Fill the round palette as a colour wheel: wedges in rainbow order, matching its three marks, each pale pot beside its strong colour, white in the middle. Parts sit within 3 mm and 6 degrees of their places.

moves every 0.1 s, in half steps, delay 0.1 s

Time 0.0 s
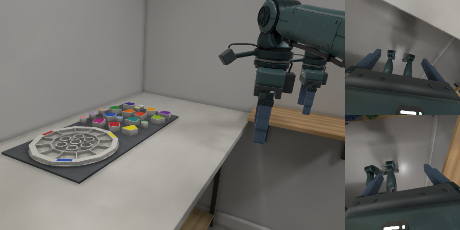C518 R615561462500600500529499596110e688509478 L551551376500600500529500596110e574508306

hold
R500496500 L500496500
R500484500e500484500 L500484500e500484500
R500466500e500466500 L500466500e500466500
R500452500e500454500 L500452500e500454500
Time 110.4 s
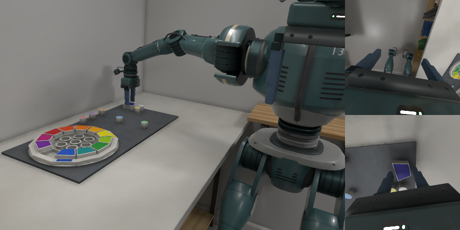C518 R458600576500600501530499595051e512521529 L554526333500600500414500552110e628483338

R500512500500500500460
R500502500500500500460
R500500500500500500490
R500500500500500500490
R500500500500500500490
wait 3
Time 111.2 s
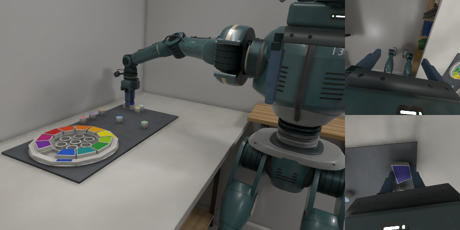C518 R458603576500600501530499595041e512523529 L554526333500600500414500552110e628483338

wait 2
R500480500
R500462497
R498452483
R491456463497502500500
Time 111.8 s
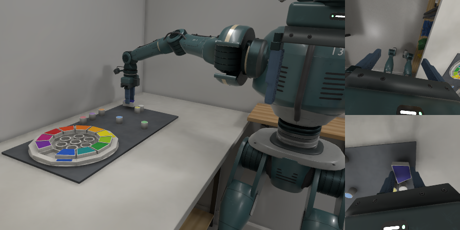C518 R458598575500600501530499595041e513520530 L554526333500600500414500552110e627483338

R479468427
R470482397496504502500
R464492375496504502500
R464498369496504502500e485458483
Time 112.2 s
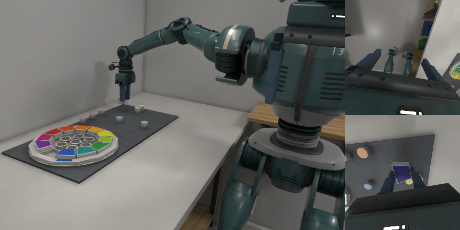C518 R453592559499600499532501595041e515509530 L554526333500600500414500552110e627483338

R462500365494504501500e473464476
R460500364494504501500e469474475
R460500366496504502500
R462502365496504502500
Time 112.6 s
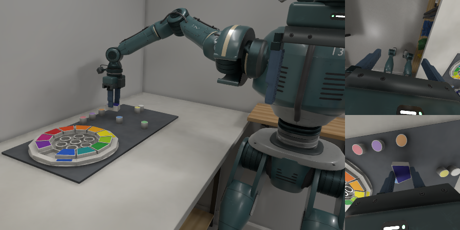C518 R444591530498600497534504594041e511501525 L554526333500600500414500552110e627483338

R460500366496504502500
R460500366496504502500
R459500368496504502500
R459500365494504501500
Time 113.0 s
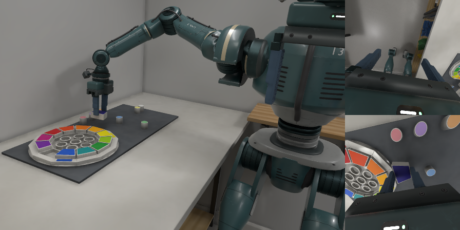C518 R436592502497600495537506593041e503500519 L554526333500600500414500552110e627483338

R459498368496504502500
R459498368496504502500
R458498367496504502500
R458498367496504502500
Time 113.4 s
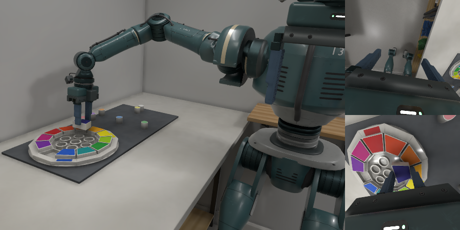C518 R427591474496600492539509591041e492507511 L554526333500600500414500552110e627483338

R458500367495504503500
R460502371495504503500
R466510391498504503500
R473518418499504502500
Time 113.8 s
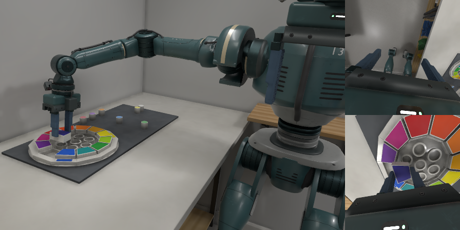C518 R419592447495599489542512590041e482522499 L554526333500600500414500552110e627483338

R485520452
R493518479499500502500
R498514496
R500510500
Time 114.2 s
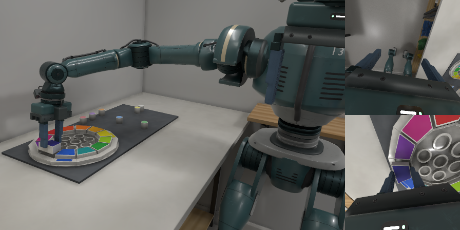C518 R416596438494599489543513589041e478530490 L554526333500600500414500552110e627483338

hold
hold
hold
R499504502497500500500
R500508503
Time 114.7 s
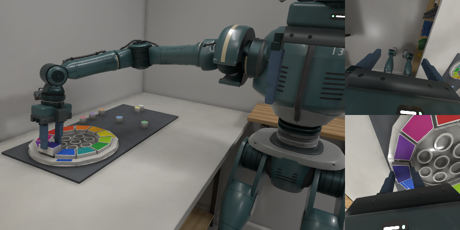C518 R416597438494599489543513589041e478531490 L554526333500600500414500552110e628483338

R501506506
R502504507504500498500
R500508503513500493500
R497516498524500489500
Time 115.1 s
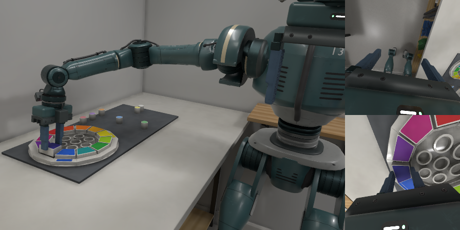C518 R416598439494599489543513589041e478531490 L554526333500600500414500552110e627483338

R498528496519500492500
R498534499508500496500
R500530500
R499526502
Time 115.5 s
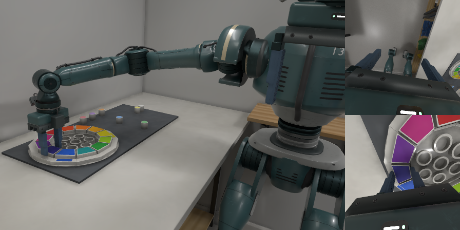C518 R416602439500600500544500590041e476536482 L554526333500600500414500552110e627483338

hold
hold
hold
R500512500
R500504500500500500500
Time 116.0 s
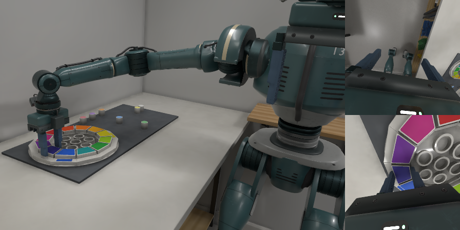C518 R416602439500600499544501590041e476536482 L554526333500600500414500552110e628483337

R500500500
R500500500500500500510
hold
hold
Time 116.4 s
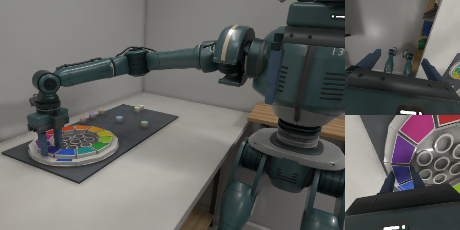C518 R416602439500600500544500590043e476536483 L554526333500600500414500552110e627483338

hold
R500496500
R500482503
R499468507
